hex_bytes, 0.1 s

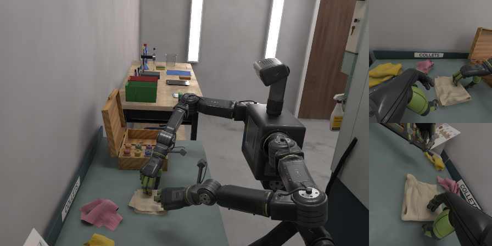R -87 769 1231, -3 100 -5, -46 -6 -88, 40, tips 15 19 124, 24 74 125, 6 75 125, -10 41 66, -22 39 59. L -11 680 1036, -12 70 70, 99 6 11, 32, tips 15 -23 124, 24 -71 125, 6 -70 125, -10 -41 66, -21 -40 59. Base. Camera 792, 2 35 94, 100 -7 0

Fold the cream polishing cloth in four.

7FD7FD818800800800945800800800800800800800800800800800800800800800800800800800800800A84800800800800800800800800800800800800800800800800800800
